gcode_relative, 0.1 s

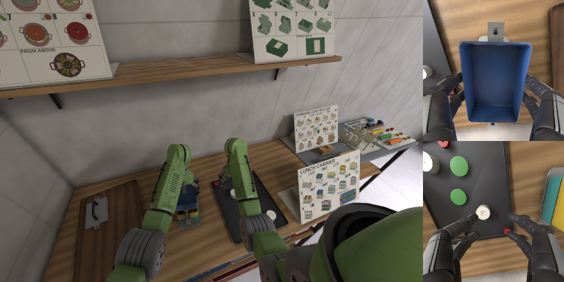R 538 -280 1000, 0 1 -100, 17 99 1, 51, tips 19 -34 147, 18 33 147, -18 34 146, -18 -34 146. L 555 -47 1019, 0 1 -100, 15 99 1, 94, tips 18 56 148, 18 -54 147, -18 -54 147, -18 56 147. Base. Camera 115 -29 1694, 72 -25 -65, -32 -95 0

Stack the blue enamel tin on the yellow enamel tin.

T2 G91 G1 X-0.3 Y-0.2 Z-1.8 A0.0 B0.0 C0.0 S79.2
